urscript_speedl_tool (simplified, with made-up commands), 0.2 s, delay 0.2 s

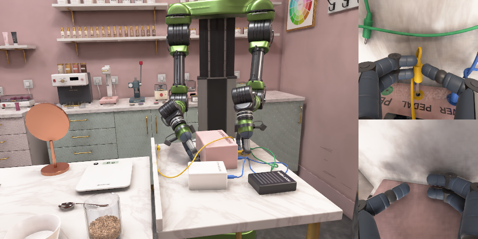R 57 387 907, 43 88 -20, -10 26 96, 24, tips 0 -21 129, 12 20 131, -12 20 131. L 247 383 950, 0 99 17, 1 17 -99, 6, tips 0 13 128, 12 -10 130, -12 -12 131. Base. Camera 401, -1 24 97, 100 3 0

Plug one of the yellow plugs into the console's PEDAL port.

right: speedl(in_tool([0.000, 0.000, 0.000, 0.00, 0.00, 0.00]), a=5)
right: rq_move(206)
right: set_thumb([0.000, 0.000, 0.000])
right: set_index([0.000, 0.000, 0.000])
right: set_middle([0.000, 0.000, 0.000])
left: speedl(in_tool([-0.016, 0.000, -0.001, 0.00, 0.00, 0.00]), a=5)
left: rq_move(255)
left: set_thumb([0.000, 0.000, 0.000])
left: set_index([0.000, 0.000, 0.000])
left: set_middle([0.000, 0.000, 0.000])
set_base([0.000, 0.000, 0.00])
